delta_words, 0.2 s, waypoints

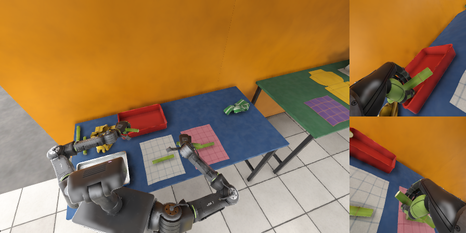R 33 959 614, -2 97 26, -3 -26 97, 20, tips 17 31 124, 20 66 126, 4 65 125, -12 64 122, -28 62 109. L -355 961 739, 7 92 38, -15 39 -91, 21, tips 15 -28 124, 21 -64 126, 4 -64 125, -13 -63 121, -28 -62 109. Base. Camera 1909, -1 74 67, 100 2 0

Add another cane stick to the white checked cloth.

R right 0 close 15t501531486i499480493m500491497r501496499l500500500 L right 39 near 12 tipaway 1 cw 3 close 15t499478493i499513496m500504499r501505499l500500500 B500500500
